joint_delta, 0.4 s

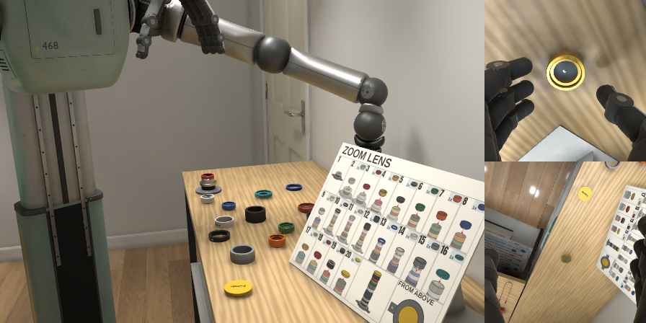R joints 135 -1 -115 82 -71 48 82, 514 45 1348, 0 0 -100, 0 100 0, 126, tips 0 -75 145, 23 74 147, 0 74 147, -23 74 147. L joints 57 48 -67 36 -71 -10 -86, 543 561 902, 0 0 -100, 93 37 0, 60, tips 0 40 145, 23 -39 146, 0 -38 146, -23 -38 146. Torso joints 924. Base. Camera 1298 -455 1363, -76 61 -24, 64 77 -5

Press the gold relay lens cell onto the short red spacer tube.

R500500500500500500500500 L506468484425524520461496t500497500i500501500m500501500r500501500 B500500500
